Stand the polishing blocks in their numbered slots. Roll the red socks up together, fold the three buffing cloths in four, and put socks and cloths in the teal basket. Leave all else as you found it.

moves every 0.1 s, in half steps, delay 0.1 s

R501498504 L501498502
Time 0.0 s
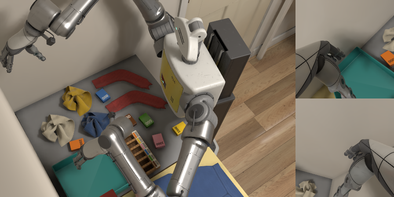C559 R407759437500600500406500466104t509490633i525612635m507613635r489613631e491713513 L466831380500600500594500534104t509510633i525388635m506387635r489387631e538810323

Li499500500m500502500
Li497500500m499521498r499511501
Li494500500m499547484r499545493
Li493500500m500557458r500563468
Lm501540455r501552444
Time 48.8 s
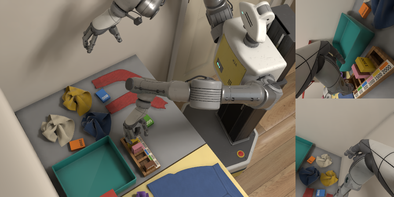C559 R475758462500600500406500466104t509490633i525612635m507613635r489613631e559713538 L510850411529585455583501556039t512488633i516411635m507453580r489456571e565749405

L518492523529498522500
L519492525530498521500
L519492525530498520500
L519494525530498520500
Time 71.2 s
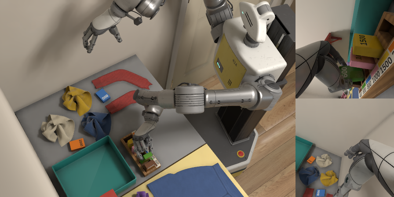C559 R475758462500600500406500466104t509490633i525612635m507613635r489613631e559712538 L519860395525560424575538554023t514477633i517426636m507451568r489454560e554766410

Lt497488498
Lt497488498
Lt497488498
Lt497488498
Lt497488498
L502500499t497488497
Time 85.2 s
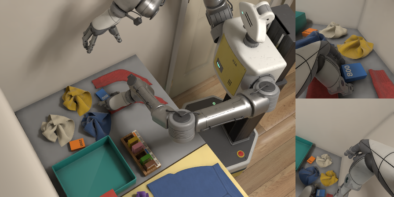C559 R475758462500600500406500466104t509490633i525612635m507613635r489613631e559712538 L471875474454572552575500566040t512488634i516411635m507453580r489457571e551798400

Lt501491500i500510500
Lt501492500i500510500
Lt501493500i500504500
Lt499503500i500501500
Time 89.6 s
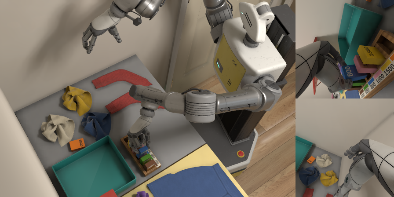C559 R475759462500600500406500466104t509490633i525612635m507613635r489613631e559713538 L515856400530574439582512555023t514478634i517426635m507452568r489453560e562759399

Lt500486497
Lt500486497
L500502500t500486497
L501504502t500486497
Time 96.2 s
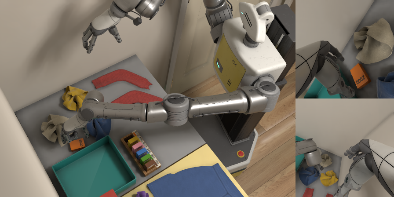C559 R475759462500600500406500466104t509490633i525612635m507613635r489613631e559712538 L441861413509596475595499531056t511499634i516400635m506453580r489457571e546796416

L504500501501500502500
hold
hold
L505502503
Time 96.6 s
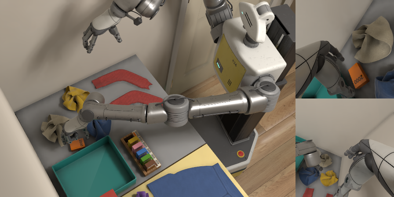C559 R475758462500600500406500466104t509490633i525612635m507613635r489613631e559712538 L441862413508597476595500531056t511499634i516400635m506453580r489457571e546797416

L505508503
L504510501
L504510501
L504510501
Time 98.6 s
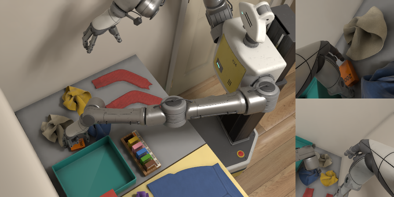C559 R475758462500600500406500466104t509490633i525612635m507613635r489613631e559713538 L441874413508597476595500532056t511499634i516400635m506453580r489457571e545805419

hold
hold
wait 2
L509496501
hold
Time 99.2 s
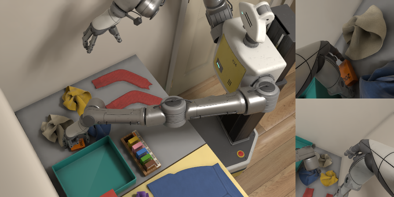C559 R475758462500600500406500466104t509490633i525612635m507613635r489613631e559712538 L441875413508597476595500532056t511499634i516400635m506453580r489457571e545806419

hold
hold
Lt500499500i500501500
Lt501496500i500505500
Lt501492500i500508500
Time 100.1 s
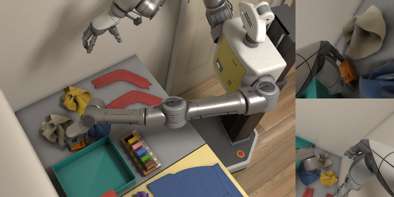C559 R475758462500600500406500466104t509490633i525612635m507613635r489613631e559713538 L441875413508597476595500532041t512489634i516411635m506453580r489457571e545805418

Lt500495500i500507500m500500499r500500499
Lt500489499i501512499m500500496r500500497
Lt500487499i501512499
Lt500486499i501512499m500500497r500500497
Lt501486499i501513499m500500497r500500497
Lt500487499m500500497r500500497
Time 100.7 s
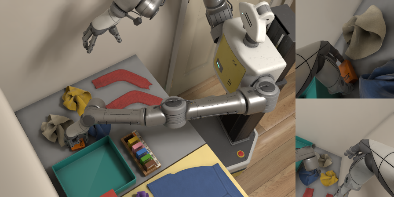C559 R475758462500600500406500466104t509490633i525612635m507613635r489613631e559713538 L441875413508597476595500532038t512487634i517413635m506453575r489457567e545805418

Lt500487499m500500497r500500497
Lt500487499m500500497r500499497
L504494501t500487499m500500497r500499497
L505476503t500488499m501500497
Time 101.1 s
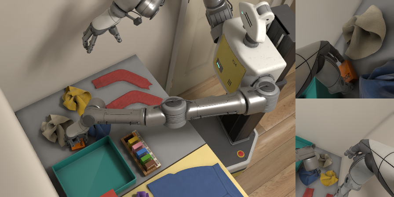C559 R475758462500600500406500466104t509490633i525612635m507613635r489613631e559712538 L441875413508597476595500532037t513486634i517414635m506453572r489456564e545805418

L504454505t500488499m501499497r500499498
L503428508t500488499m500499498
L504412513t500488499r500499499
L518414521500508500500t500488499r500498499
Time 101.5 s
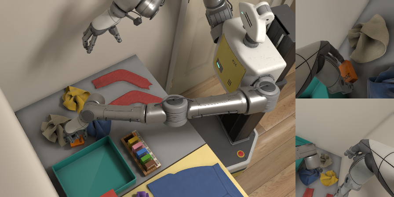C559 R475759462500600500406500466104t509490633i525612635m507613635r489613631e559712538 L441865415507597476595501532037t513486634i517415636m507452568r489455561e546800417

L537432530500518500500t500488499
L558460535500526500500t500488499
L572482539499532498500t500488499
L580496545501536497500t500488499
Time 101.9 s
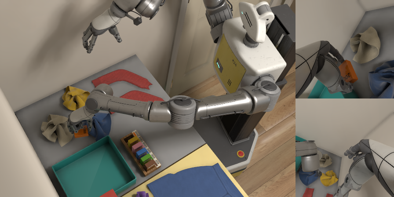C559 R475758462500600500406500466104t509490633i525612635m507613635r489613631e559712538 L449853421504597474598501519037t513486634i517415636m507452568r489453560e550785407

L581498547501538497500t500488499
L581496547501538497500t500488499
L579496547501538497500t500488499e533472455
L579498547501538497500t500488499
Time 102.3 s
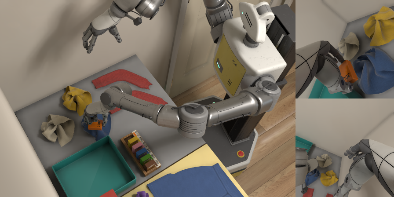C559 R475758462500600500406500466104t509490633i525612635m507613635r489613631e559713538 L465852430497597474600501493037t513486634i517415636m507452568r489453560e558776394

L579498547501538497500t500488499
L580500545501538497500t500488499
L582504542501538497500t500488499
L586514536502538499500t500488499
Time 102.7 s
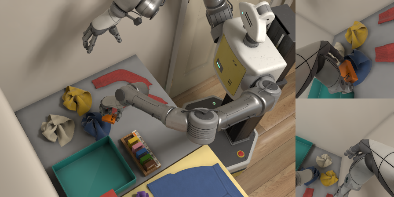C559 R475758462500600500406500466104t509490633i525612635m507613635r489613631e559712538 L480852439491596476594501467037t513486634i517415636m507452568r489453560e564770386

L591524533501538497500t500488499
L594532529501538497500t500488499
L594536528501538497500t500488499e525512466
L595536525501538497500t500488499e524510471
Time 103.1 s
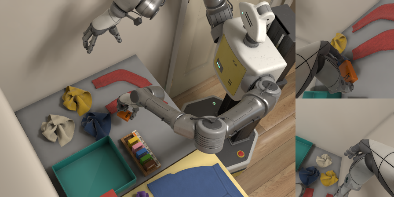C559 R475758462500600500406500466104t509490633i525612635m507613635r489613631e559712538 L498857445484597479582501443037t513486634i517415636m507452568r489453560e571771378

L595538525499536498500t500488499
L588542523499534498500t500488499
L577546521501530497500t499488499
L549548513501520497500t499488499
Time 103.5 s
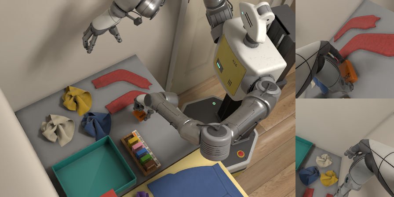C559 R475758462500600500406500466104t509490633i525612635m507613635r489613631e559713538 L516865450480596483565500424037t513486634i517415636m507452568r489453560e575773373

L522544508t499488498
L505530503t499488498
Lt499488499
Lt499488499
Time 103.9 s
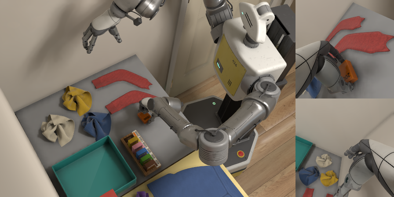C559 R475759462500600500406500466104t509490633i525612635m507613635r489613631e559713538 L520873451480597485561500421036t513485634i517415636m507452568r489453560e575779371

Lt499488499
Lt499488499
Lt499488499
L501500502t499488499
L499500503t499488499
L499500503t499488499
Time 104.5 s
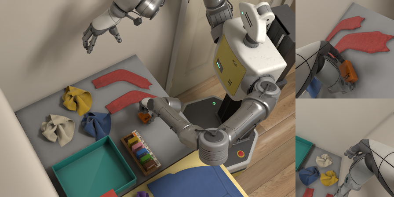C559 R475758462500600500406500466104t509490633i525612635m507613635r489613631e559713538 L520873451480597485561500421036t513486634i517415636m507452568r489453560e574779371

Lt499488499
Lt499488499
Lt499488499
L503500501t499488499
L503504501t499488499
L503508501501500502500t499488499
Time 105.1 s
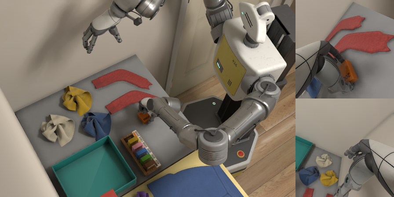C559 R475758462500600500406500466104t509490633i525612635m507613635r489613631e559713538 L519873451480597485561500421036t513486634i517415636m507452568r489453560e574779371

L503510501t499488498
Lt499488498
Lt499488499
L503498501t499488499
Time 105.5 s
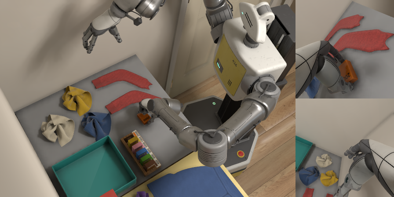C559 R475758462500600500406500466104t509490633i525612635m507613635r489613631e559713538 L519875451479597485561501421036t513485634i517415636m507452568r489453560e574781371

Lt499488499
Lt499492499i501508499
Lt500498500i500502500
Lt500501500i500499500
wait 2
Lt500501500i500499500
Lt500503500i500497500
Lt499507500i500492500m500501504r500502504
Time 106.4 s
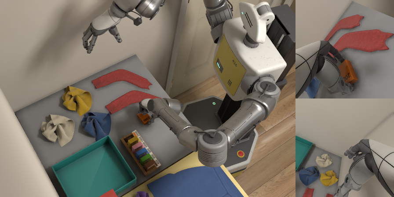C559 R475758462500600500406500466104t509490633i525612635m507613635r489613631e559713538 L519875451479597485561501421041t512488634i517412636m507452568r489453560e574781370

Lt499508500i500491500m500501506r500501505
Lt499505500m500500506r500501506
Li500498500m500500507r500501506
Lm500500506
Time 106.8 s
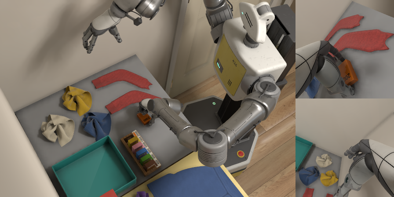C559 R475758462500600500406500466104t509490633i525612635m507613635r489613631e559713538 L519875451479597485561501421052t511496634i517402636m507453574r489454565e574781370

Lr500502504
Lm500500502
hold
hold
L501478502
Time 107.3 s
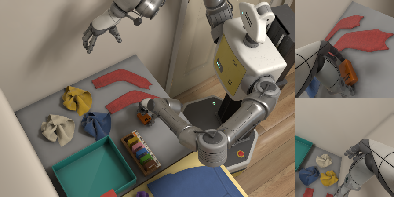C559 R475758462500600500406500466104t509490633i525612635m507613635r489613631e559713538 L519875451479597485561501421052t511496634i517402636m507453580r489457571e574781370

L501458502500498500500i499501500
L501454497506492500500t500497500i499504500
L504466494512484498500
L504480492518478496500t500497500i500504500
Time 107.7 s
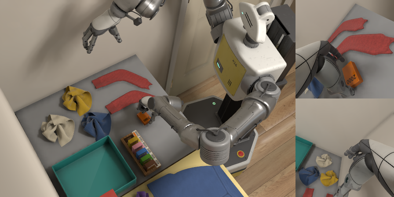C559 R475758462500600500406500466104t509490633i525612635m507613635r489613631e559713538 L519869451480597486563502422051t511495634i516404636m507453580r489457571e576777370

L503490495520474497500t500497500i500504500
L501496496522472497500t500497500i500504500
L503496497523472499500t500497500
L503496497523472499500t500497500
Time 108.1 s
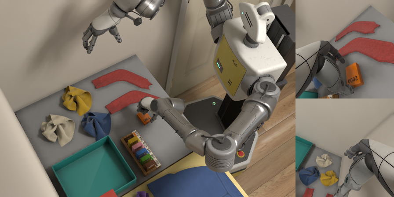C559 R475759462500600500406500466104t509490633i525612635m507613635r489613631e559713538 L520866450483599496575510435045t512492634i516409636m507453580r489457571e580781365

L503496497522472497500t500502500i501500500
L503498495522472497500t500498500i501505500m500500499
L503498495520472497500t500501500i500500499m500500501
L503498495520472497500t500498500i499499500
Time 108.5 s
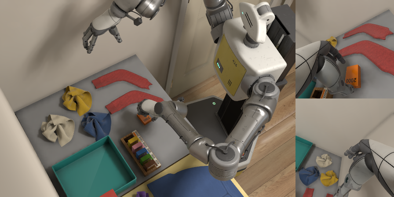C559 R475758462500600500406500466104t509490633i525612635m507613635r489613631e559713538 L520865449485598509587517454043t512491634i517411636m507453580r489457571e585788360

L503498495523472499500t500499500i500501500m500501500
L503498495523472499500t500494500i501507500m500500497r500499498
L504498494520472497500t500501500i500499500m500500499r500500501
L505498496520472497500t500500499m500500501r500500501
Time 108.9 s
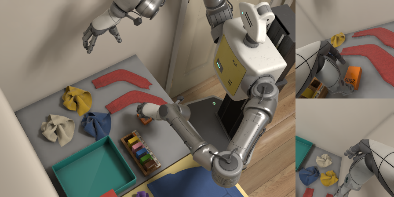C559 R475758462500600500406500466104t509490633i525612635m507613635r489613631e559713538 L520865448484597520594521473040t512489634i516412635m507453580r489457571e589796356

L505500496522472497500t500501500
L505500496523472499500e514530491
L503498495521472499500
L503498497520472497500
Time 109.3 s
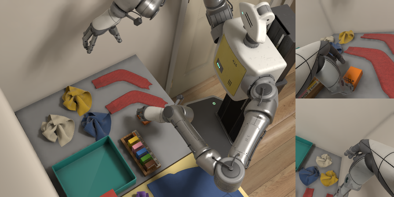C559 R475758462500600500406500466104t509490633i525612635m507613635r489613631e559713538 L521865447481592533598521498040t512488634i516410635m507453580r489457572e592803354

L505500496522472497500
L505498496522472497500
L505498496522472497500
L503498497521472499500
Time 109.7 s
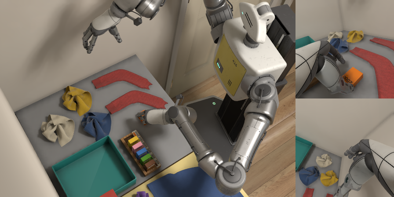C559 R475758462500600500406500466104t509490633i525612635m507613635r489613631e559713538 L521865446475587543596517521040t512488634i516410635m507453580r489457572e595809353

L506500498521472499500
L504500499520472497500
L504500499522472497500
L505500496522472497500
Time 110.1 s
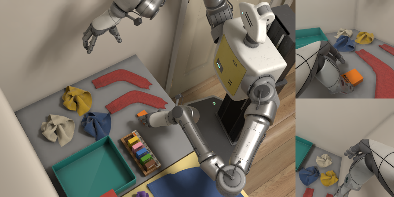C559 R475758462500600500406500466104t509490633i525612635m507613635r489613631e559713538 L521865446467580550590511542040t512488634i516410635m507453580r489457572e596817353

L505500496520474497500
L504498499516478499500
L504498501512484498500
L503498501
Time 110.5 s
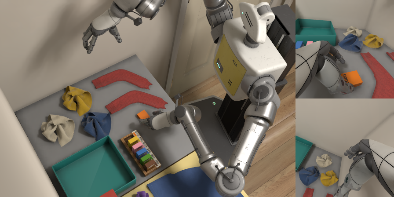C559 R475758462500600500406500466104t509490633i525612635m507613635r489613631e559713537 L522864445459573554581502558040t512488634i516410635m507453580r489457572e597823353

hold
hold
L501502502
L501506502
L501510502
